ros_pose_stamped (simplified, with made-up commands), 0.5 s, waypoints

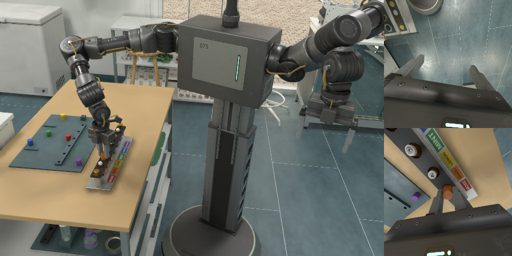R 382 -378 101, 0 0 -100, 5 100 0, 23. L 436 436 480, 0 0 -100, 0 100 0, 110. Base. Camera 1307 474 990, -77 -37 -52, -46 89 4
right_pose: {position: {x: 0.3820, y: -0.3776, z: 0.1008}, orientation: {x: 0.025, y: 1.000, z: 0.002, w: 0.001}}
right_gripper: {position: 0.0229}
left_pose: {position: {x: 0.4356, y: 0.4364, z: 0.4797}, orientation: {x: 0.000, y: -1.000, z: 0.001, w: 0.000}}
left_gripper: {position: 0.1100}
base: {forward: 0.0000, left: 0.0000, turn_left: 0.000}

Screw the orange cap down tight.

right_pose: {position: {x: 0.3826, y: -0.3783, z: 0.1007}, orientation: {x: 0.030, y: 1.000, z: 0.000, w: 0.003}}
right_gripper: {position: 0.0329}
left_pose: {position: {x: 0.4360, y: 0.4360, z: 0.4797}, orientation: {x: 0.000, y: -1.000, z: 0.001, w: 0.001}}
base: {forward: 0.0000, left: -0.0001, turn_left: 0.000}
